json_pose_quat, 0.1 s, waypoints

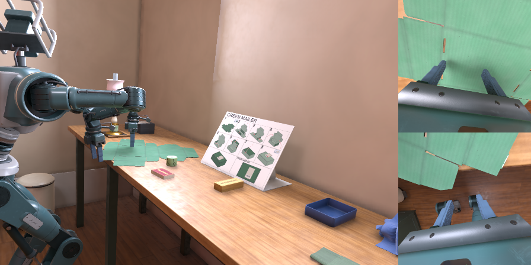R 309 -101 805, 14 -1 -99, 0 -100 1, 54. L 594 55 814, 0 1 -100, -56 -83 -1, 84. Base. Camera -310 -1382 1226, 69 70 -19, 72 -69 8
{"right": {"position": [0.309, -0.101, 0.805], "rotation": [0.003, 0.998, 0.001, 0.069], "gripper": 0.054}, "left": {"position": [0.594, 0.055, 0.814], "rotation": [0.004, -0.956, 0.294, 0.000], "gripper": 0.084}, "base": [0.000, 0.000, 0.000]}

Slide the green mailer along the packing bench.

{"right": {"position": [0.310, -0.100, 0.806]}, "left": {"position": [0.598, 0.057, 0.790], "rotation": [0.004, -0.957, 0.289, -0.001]}, "base": [0.000, 0.000, 0.001]}
